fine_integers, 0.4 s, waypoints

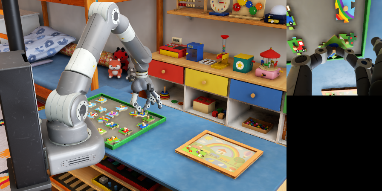R 509 407 87, 0 1 -100, 97 24 0, 6, tips 0 -16 175, 30 95 176, 0 13 178, -30 94 176. Base. Camera -130 -1078 845, 37 84 -39, 91 -40 -2
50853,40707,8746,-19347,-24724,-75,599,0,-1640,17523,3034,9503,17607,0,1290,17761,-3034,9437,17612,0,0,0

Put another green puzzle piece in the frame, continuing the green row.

55030,25907,8795,-15148,-27515,64,0,0,-693,17124,3034,9511,17600,0,-441,17008,-3034,9401,17627,-1,0,0
